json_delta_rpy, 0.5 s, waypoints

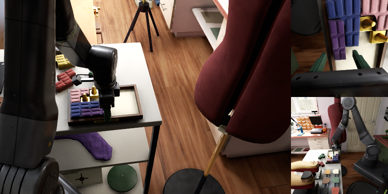R 431 123 40, 0 0 -100, 66 75 0, 70. Base. Camera -17 -338 798, 57 38 -73, 62 -78 7

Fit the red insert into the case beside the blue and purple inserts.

{"arm": {"position": {"x": 0.6, "y": 4.7, "z": 10.9}, "rotation": {"roll": 0.0, "pitch": 0.1, "yaw": 0.7}, "grip": 0.70}, "base": {"forward": 0.1, "left": 0.0, "turn_left": 0.0}}
